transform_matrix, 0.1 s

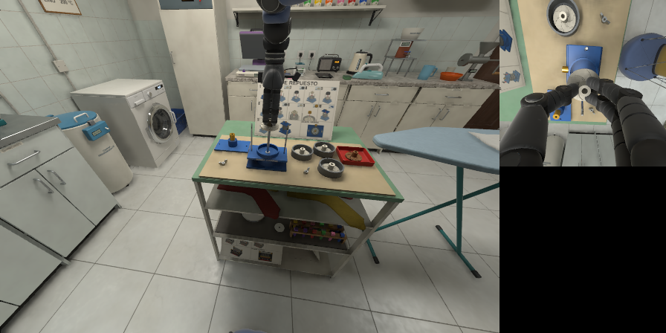R 746 -6 211, -1 0 -100, -100 4 0, 10, tips 0 -17 176, 15 15 178, -15 15 178. Base. Camera 141 6 464, 77 8 -63, 11 -99 0
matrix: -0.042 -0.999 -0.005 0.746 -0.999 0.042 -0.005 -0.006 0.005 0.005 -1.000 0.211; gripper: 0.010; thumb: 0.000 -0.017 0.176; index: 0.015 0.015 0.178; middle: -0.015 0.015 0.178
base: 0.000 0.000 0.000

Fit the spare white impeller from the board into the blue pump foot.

matrix: -0.041 -0.999 -0.004 0.746 -0.999 0.041 -0.004 -0.006 0.004 0.004 -1.000 0.187; gripper: 0.000; thumb: 0.000 -0.009 0.173; index: 0.015 0.007 0.175; middle: -0.015 0.009 0.176
